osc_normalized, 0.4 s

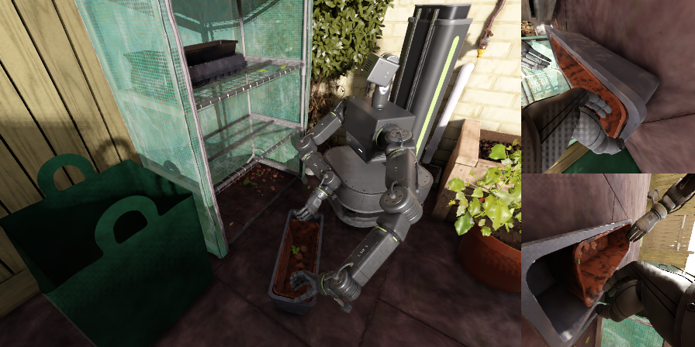R 439 198 165, 64 -30 -70, 34 94 -9, 22, tips 12 22 104, 17 57 105, 3 57 105, -10 57 102, -23 59 92. L 554 526 135, 81 3 -59, 22 91 34, 46, tips 13 -10 104, 18 -69 105, 3 -69 105, -10 -69 102, -24 -70 92. Camera 714 973 962, -11 -81 -57, -99 16 -4

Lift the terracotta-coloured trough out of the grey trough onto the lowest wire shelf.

[-0.002, -0.010, -0.091, -0.028, -0.012, 0.009, 0.45, 0.000, 0.000, 0.000, 0.000, 0.000, 0.000, 0.000, 0.000, 0.000, 0.000, 0.000, 0.000, 0.000, 0.000, 0.000, 0.000, 0.000, 0.001, 0.000, 0.000, 0.000, -0.14, 0.000, 0.000, 0.000, 0.000, 0.000, 0.000, 0.000, 0.000, 0.000, 0.000, 0.000, 0.000, 0.000, 0.000, 0.000]
